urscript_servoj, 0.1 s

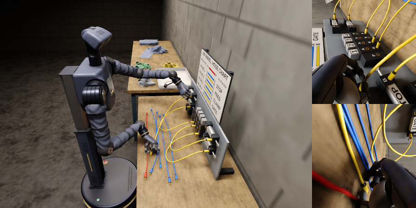R joints 2 13 -50 97 -43 -101 43, 368 -192 2, -15 -66 -74, 97 -23 1, 11, tips 17 28 106, 17 66 107, 7 43 74, -10 41 65, -22 39 59. L joints 54 36 -50 83 69 -52 -75, 685 163 245, 69 9 -72, -2 99 11, 0, tips 19 -36 106, 19 -56 107, 7 -45 63, -10 -42 56, -22 -42 51. Torso joints 784. Base. Camera 320 -1067 989, 7 84 -54, 100 -7 1
servoj([0.0335, 0.2268, -0.8669, 1.7000, -0.7567, -1.7672, 0.7555]) # right
rq_move(225) # right
set_thumb([0.017, 0.028, 0.106]) # right
set_index([0.017, 0.066, 0.107]) # right
set_middle([0.007, 0.043, 0.074]) # right
set_ring([-0.010, 0.041, 0.065]) # right
set_little([-0.022, 0.039, 0.059]) # right
servoj([0.9457, 0.6283, -0.8786, 1.4521, 1.1960, -0.9029, -1.3057]) # left
rq_move(255) # left
set_thumb([0.019, -0.036, 0.106]) # left
set_index([0.019, -0.056, 0.107]) # left
set_middle([0.007, -0.045, 0.063]) # left
set_ring([-0.010, -0.042, 0.056]) # left
set_little([-0.022, -0.042, 0.051]) # left
set_torso([0.784])
set_base([0.000, 0.000, 0.0000])

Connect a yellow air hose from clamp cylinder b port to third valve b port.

servoj([0.0327, 0.2265, -0.8667, 1.6881, -0.7541, -1.7604, 0.7592]) # right
rq_move(221) # right
set_thumb([0.019, 0.026, 0.107]) # right
set_index([0.017, 0.065, 0.107]) # right
set_middle([0.007, 0.044, 0.074]) # right
set_ring([-0.010, 0.041, 0.066]) # right
set_little([-0.022, 0.039, 0.060]) # right
servoj([0.9590, 0.6062, -0.8768, 1.3914, 1.2126, -0.8935, -1.3468]) # left
set_thumb([0.021, -0.059, 0.091]) # left
set_index([0.024, -0.034, 0.091]) # left
set_middle([0.007, -0.044, 0.063]) # left
set_ring([-0.011, -0.042, 0.056]) # left
set_base([0.000, 0.000, -0.0003])
